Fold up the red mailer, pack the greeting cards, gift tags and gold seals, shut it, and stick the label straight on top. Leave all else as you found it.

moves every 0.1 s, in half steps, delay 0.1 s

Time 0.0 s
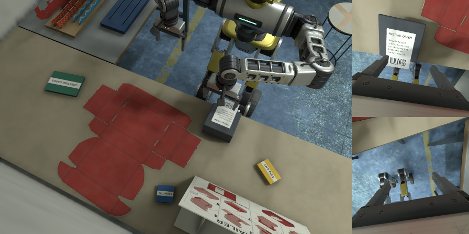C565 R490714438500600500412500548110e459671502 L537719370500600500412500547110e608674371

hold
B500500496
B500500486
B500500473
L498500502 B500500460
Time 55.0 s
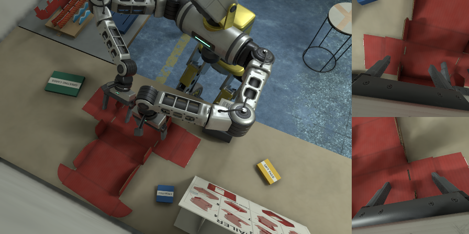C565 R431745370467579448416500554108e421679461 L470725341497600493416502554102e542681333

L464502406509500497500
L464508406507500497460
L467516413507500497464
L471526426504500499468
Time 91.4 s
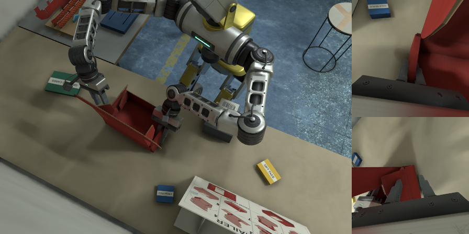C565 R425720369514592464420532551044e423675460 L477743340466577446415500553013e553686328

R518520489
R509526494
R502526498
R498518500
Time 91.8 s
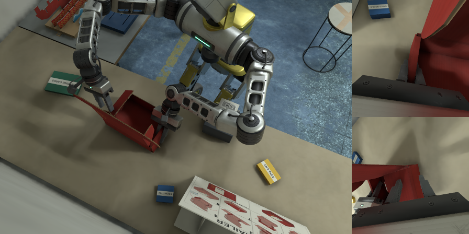C565 R428723367514592464420532551045e423676459 L477743341467577445415501553013e552686328

hold
R500504498
hold
R500506498498500498500
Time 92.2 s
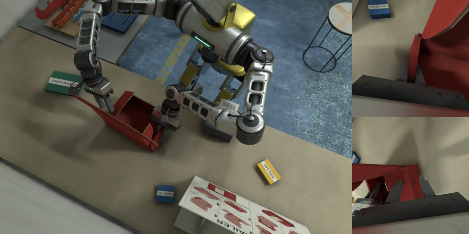C565 R428725367514592464420532551045e423676459 L477743341467577445415501553013e552686328

R500514498487502492500
R500522500476506486500
R502530502471508483500
R503534505472508485500
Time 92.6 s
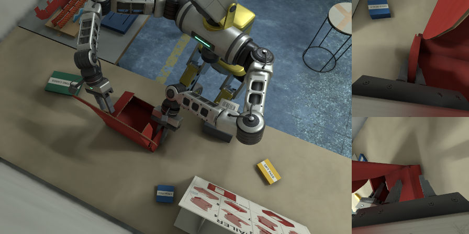C565 R428728367521584449426547548046e420682467 L477743341467577445415501553013e552686328

R503538507483510503500
R505536507494510523496
R507534505502508535500
R506536503505506538496e508464487
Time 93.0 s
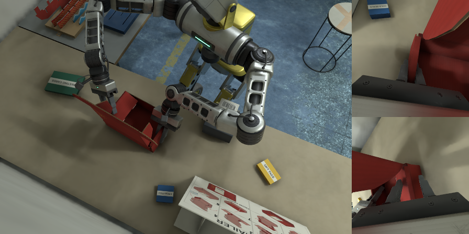C565 R430733368507580441424542549043e419683472 L477743341467577446415501553013e552686328

R506536501507506538500e509468475
R506532501507506538497e508478469
R504528501507504538500e508480465
R500522502508502536492
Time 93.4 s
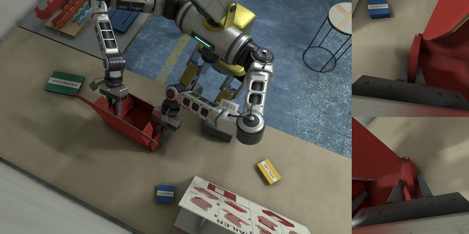C565 R431739368485581444418521552037e421678468 L477743341467577446415501553013e552686328

R493512505506502534500
R493504505503500527490
R491498504501500514486
R489498504
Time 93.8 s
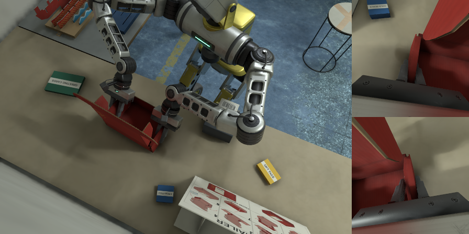C565 R431740369467577446416501554025e422675462 L477743341467577446415501553013e552686328

hold
hold
hold
R496502499502500502521
hold
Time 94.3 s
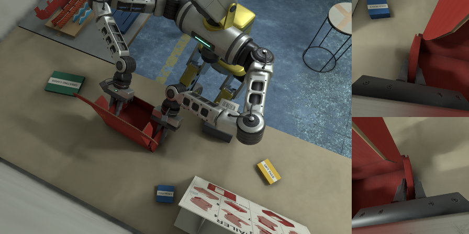C565 R430740370467577445415501553019e422675463 L477743341467577446415501553013e552686328

hold
hold
hold
hold
R498508500
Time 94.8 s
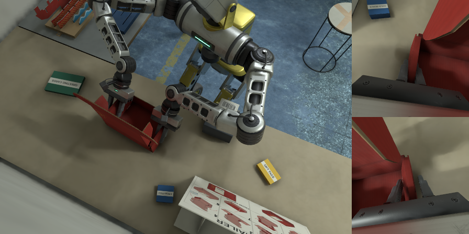C565 R430740370466577446415500553040e422675463 L477743341467577446415501553013e552686328

R500518498
R498518500
R493506503
R489496504500500500495
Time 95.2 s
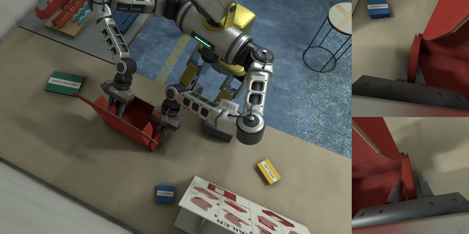C565 R430742370466577446415500553040e422676463 L477743341467577446415501553013e552686328

R489488504
R493486503500502500488
R496486499502502500500
R499490496502500500483
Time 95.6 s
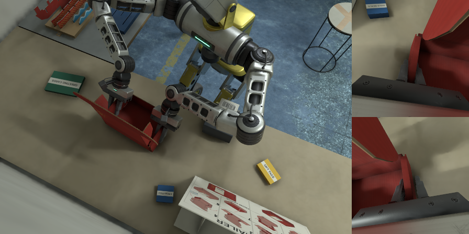C565 R429739370466577446415500553025e422675464 L476743341466577446416500554013e552686328

R503496494
R505502497
R505506497
R505508497
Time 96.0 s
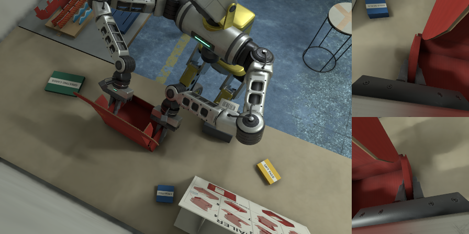C565 R429739370465577447416499554013e422675463 L476743341466577446416500554012e552686328

hold
hold
hold
R502512498
R500524500
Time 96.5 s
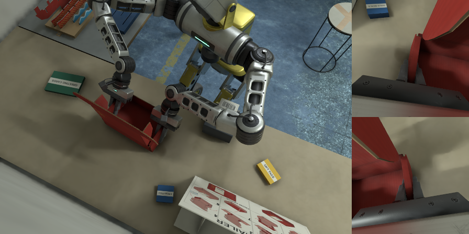C565 R429740370465577446416500554013e422676463 L476743341466577446416500554012e552686328

R500528500500500500500
R502530500500500500510
R502530500499500506506
R502528502500500514500
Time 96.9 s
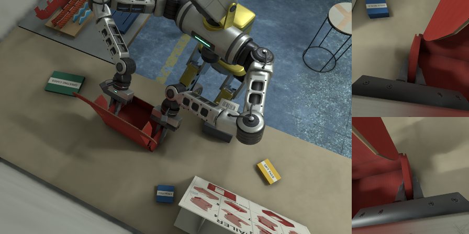C565 R429743370465576445416499554021e422677462 L476743341466577446416500554013e552686328

R499530504500500514500
R499536506500498512500e500512488
R501538504
hold
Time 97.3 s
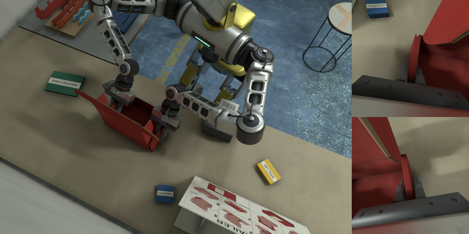C565 R428742370459573446416492553019e423676460 L476743341466577446416500554013e552686328

hold
R501538504495500505505 L502518498498500500512
hold
L500516498
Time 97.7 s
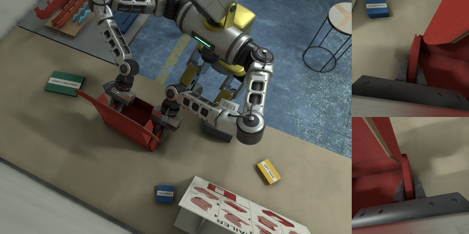C565 R429742370459574446416492553024e423676460 L476743341466577446415500553024e552687328

hold
R501534506495502503506 L500512498496500501506
R503514507495502493500 L498500498495500503500
R505488507494502487500 L498480500493500503500
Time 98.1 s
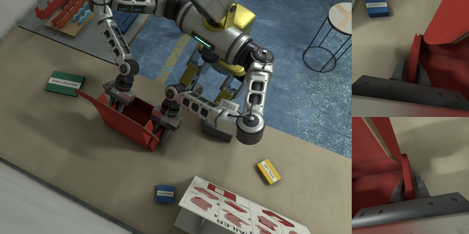C565 R429743370460574446415493553030e423676460 L477743341467578447415500553030e552686328

R506448511493502493500 L504450509
R511418520494502499507 L511424520
R504412533500512498500 L516416523502500502500
R484422544509526496515 L517426521508502503509
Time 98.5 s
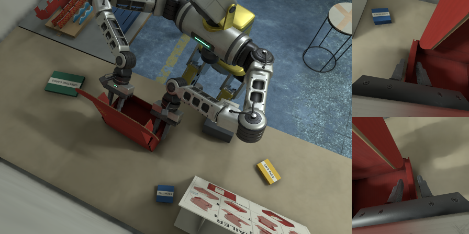C565 R431731374465577447417500555037e424670469 L478731344466576445415500553031e553679329

R448462552514542488500e511470518 L517458509522506504500
R415504556518554481514 L517492495536508504509
R400524557518560477500 L514514488544510506500
R400528559517560475515 L514520488546512506509
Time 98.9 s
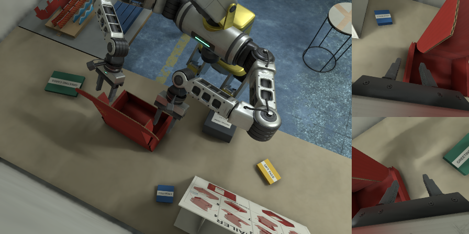C565 R420724384459584465435500576066e425666472 L482723345462582458418490556049e562679327

R402526558513560474500 L517520487548512505500
R404526558511560473514 L515520486548512505509
R407524556507558473500e494518491 L515518486546512506500
R407524552505558472514 L516518489546510506509
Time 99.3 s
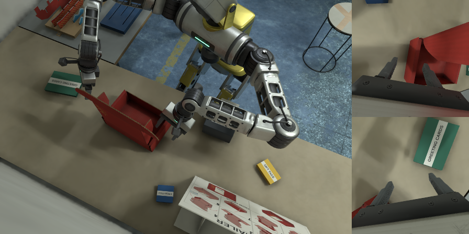C565 R398730396468594492476500597095e423671472 L485727343456589493424466555067e578688325

R410524549501558474500 L517516487546510506500
R415522546498552477500 L515514486544510506500
R426516540499534486500 L509508494528506503500
R442512530499514494500
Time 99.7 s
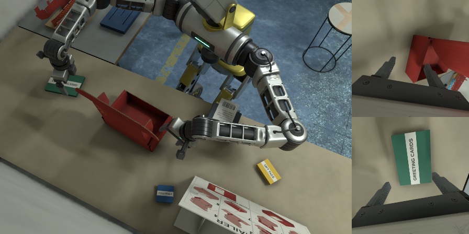C565 R379735407487599503518499598109e421677468 L488731340452583527430445545076e586696326

R467508516 L500500500500502500500
R487504506500500502500
hold
hold
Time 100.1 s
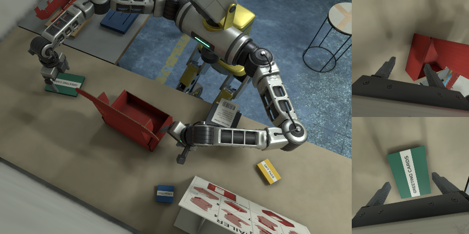C565 R370736411491600503524499597109e421680466 L489731340451582531431443544076e587696326

hold
hold
R500498500 L502502502
L504502503
R502498500
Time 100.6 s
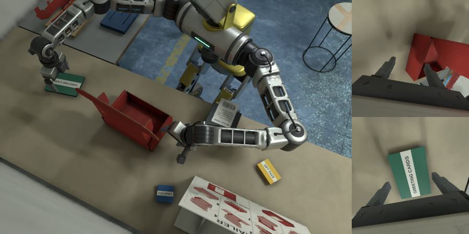C565 R370736411490599503524499597109e421679466 L489731340452582531431443544076e587696326

hold
hold
hold
R500524502496500489500
R502544502493500481500
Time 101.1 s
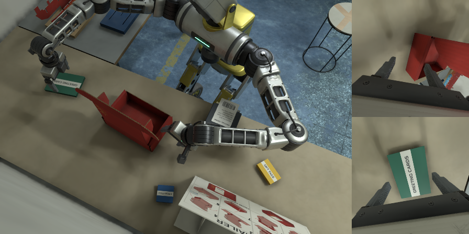C565 R371736411491600503524500597109e420681465 L489731340452582531431443544076e587696326

R502550502495500485500
R502540500
R500526500
R500514500
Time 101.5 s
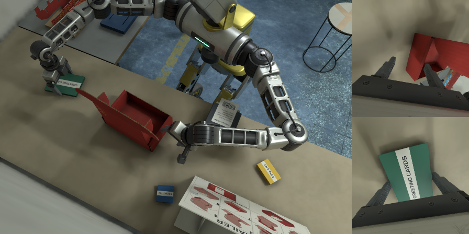C565 R371745411500600500524500597109e420685464 L489731340452582531431443544076e587696326

hold
hold
R498502500500500500460
R498502500500500500460
R500502500500500500460
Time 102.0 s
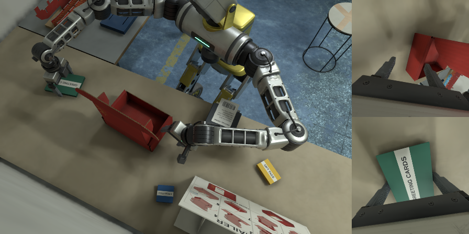C565 R371747411500600500524500597109e420686464 L489731340452582531431443544076e587696326

hold
hold
R500502500500500500460
R500502500500500500490
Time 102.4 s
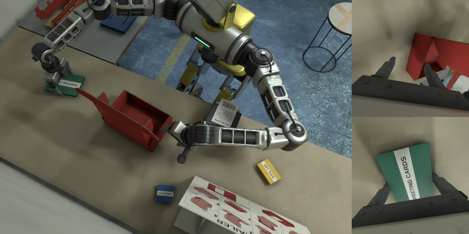C565 R371747411500600500524500597104e420686464 L489731340452582531431443544076e587696326

R500500500500500500490
R500500500500500500490
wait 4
R519474495
R541450489
R569444480500506500500e507456530
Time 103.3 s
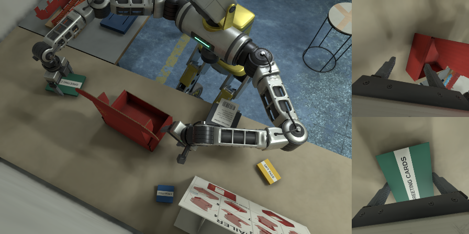C565 R375742410500600500524500597104e420683467 L489731340452582531431443544076e587696326

R590458473500512500500
R598466473500514500500
R600466473498516498500
R601466471498516498500
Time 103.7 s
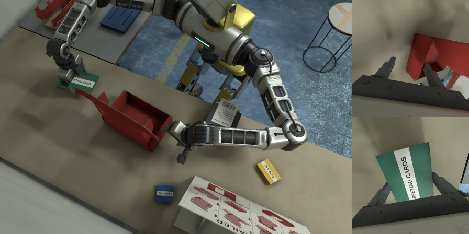C565 R396734405499600500534501594104e421675473 L489731340452582531431443544076e587696326

R603466472500516498500
R603468470500516498500e512466488
R601468469500516500500
R599472467500516500500
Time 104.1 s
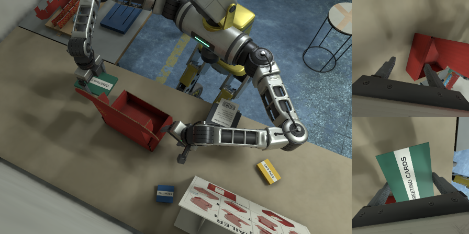C565 R418727399499600500545501589104e424668471 L489731340452582531431443544076e587696326

R598478461500514498500
R596484452500512498500
R593490446500510500500e525474439
R588498439500506500500e529478428
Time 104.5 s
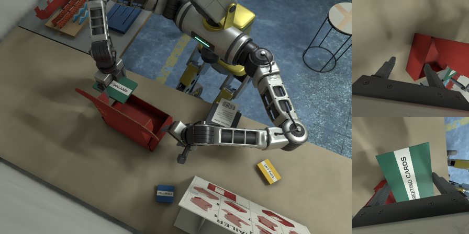C565 R439723389500600500554500584104e428663460 L489731340452582531431443544076e587696326

R578504429e533488420
R556512416e534502415
R534520413e534514415
R516520422
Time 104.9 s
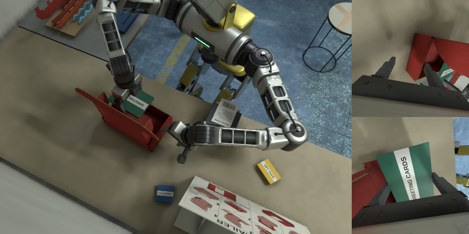C565 R453726372500600501555499584104e436663441 L489731340452582531431443544076e587696326

R505516440498500500500
R498508465
hold
hold
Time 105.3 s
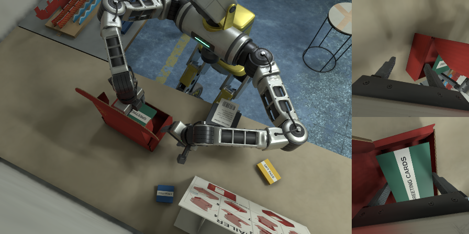C565 R454728364500600500555500584104e439666434 L489731340452582531431443544076e587696326

hold
hold
R498528500
R498556498
R498564498
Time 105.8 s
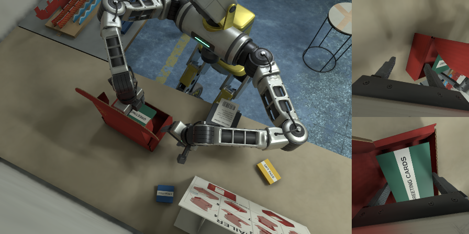C565 R453732364500600500555500584104e438669433 L489731340452582531431443544076e587696326

R500556500
R500546502
R500536500
R500524500
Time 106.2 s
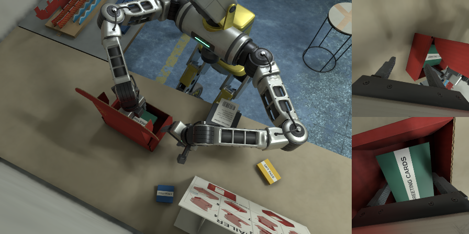C565 R453744363500600500555500584104e437673432 L489731340452582531431443544076e587696326

R500512500500500500510
R500504500
hold
hold
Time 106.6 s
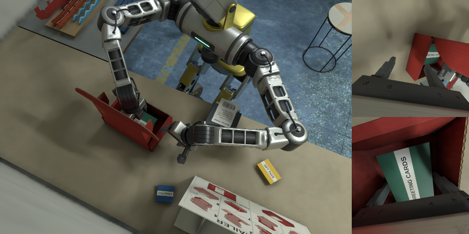C565 R453746363500600500555500584110e437674432 L489731340452582531431443544076e587696326

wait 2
R504464503 L533502488495488493500
R505424505e510456514 L568504474490474488500
R504400511 L588502465488466486500
R499404518500496502496 L595504460489464484500
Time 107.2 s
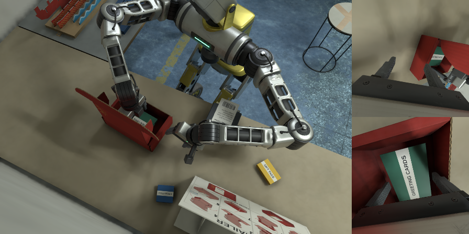C565 R454735364500600500555500584110e438667434 L499732336453586520422449537076e598695329

R483432540493480505500 L598506461491464482500
R469466561489462506495 L600504461491464480500
R461488570482448507500 L600504463492464478500
R461496568479440506495 L600504463494464479497
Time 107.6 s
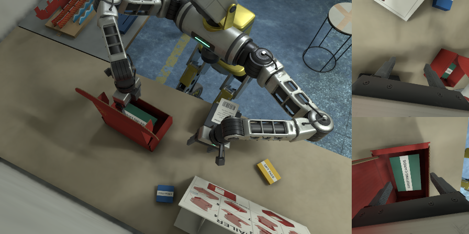C565 R449723374497600493537508593101e431663451 L521733328462593502409463517076e613695336

R464498567477438504500 L602504463496464479500
R464500567475438502495e467536618 L602504463496464479500
R464502565476436500500 L602504463498464477500
R463502558476436496494 L602504463500464478500
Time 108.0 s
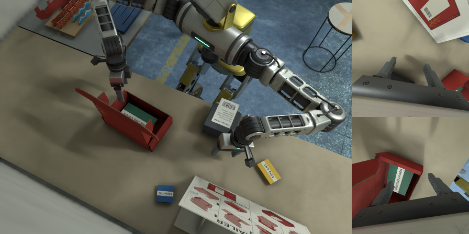C565 R441723389503596473490527596091e423671477 L543734320478597491403477491073e624696345

R456512529477436492500 L604504466502464478500
R448520495479436490495 L603504468502464478500
R449526467480436488500e492526497 L599504469504464478500e520508524
R456528451480438486496e488530443 L591504470504470480500
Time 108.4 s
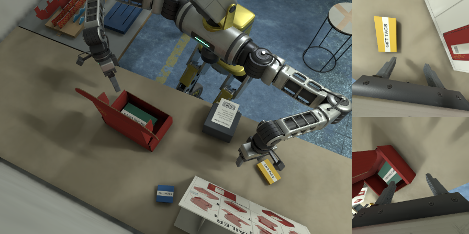C565 R431726392525590464451544575080e420681483 L566734314497599489407493464073e631697352

R460526450484444487500e488540421 L576502475502482488500
R469524460488452488500 L556502482
R482510478493472495500 L530500489
R493504493498490500500
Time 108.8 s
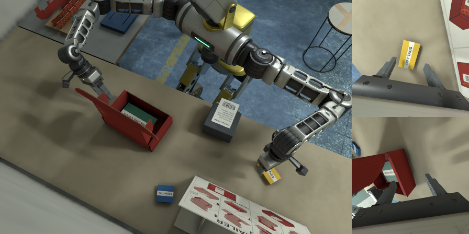C565 R423731383547582468432557546076e419688469 L581735309505599491411500454073e634698356

L500500500
R500500500 L500500500
hold
hold
